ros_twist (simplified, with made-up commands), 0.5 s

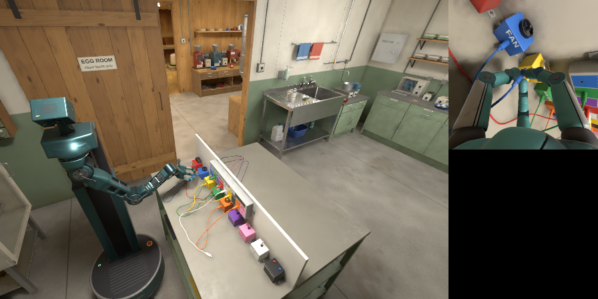R 31 596 955, 1 82 -57, 87 27 41, 11, tips 0 -15 152, 10 6 150, -13 7 152. Base. Camera 1107 209 1943, -71 42 -56, 49 87 3

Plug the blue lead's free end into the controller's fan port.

twist: {linear: {x: 0.064, y: 0.050, z: 0.006}, angular: {x: 0.00, y: 0.00, z: 0.03}}
gripper: {position: 0.008}
thumb: {thumb_x: 0.000, thumb_y: 0.000, thumb_z: 0.000}
index: {index_x: 0.000, index_y: 0.000, index_z: 0.000}
middle: {middle_x: 0.000, middle_y: 0.000, middle_z: 0.000}
cmd_vel: {linear: {x: 0.000, y: 0.000}, angular: {z: 0.000}}
